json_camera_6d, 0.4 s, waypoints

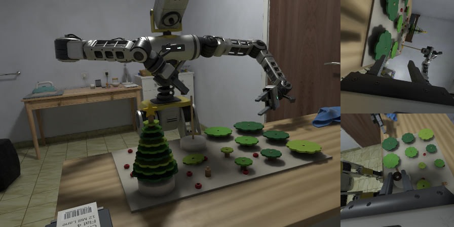R 49 -88 903, 70 58 41, 37 20 -91, 23. L 414 -32 1131, -76 46 -47, -31 -88 -36, 61. Base. Camera 377, -6 -97 -24
{"right": {"position": [0.049, -0.088, 0.903], "rotation": [0.610, -0.789, 0.073, 0.367, 0.199, -0.909], "gripper": 0.023}, "left": {"position": [0.414, -0.032, 1.131], "rotation": [0.580, 0.131, -0.804, -0.306, -0.880, -0.364], "gripper": 0.061}, "base": [0.000, 0.000, 0.000]}

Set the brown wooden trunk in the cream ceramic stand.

{"right": {"position": [0.049, -0.088, 0.903], "rotation": [0.610, -0.789, 0.073, 0.367, 0.199, -0.909], "gripper": 0.017}, "left": {"position": [0.419, -0.025, 1.138], "rotation": [0.596, 0.160, -0.787, -0.280, -0.877, -0.391], "gripper": 0.061}, "base": [0.000, 0.000, 0.000]}
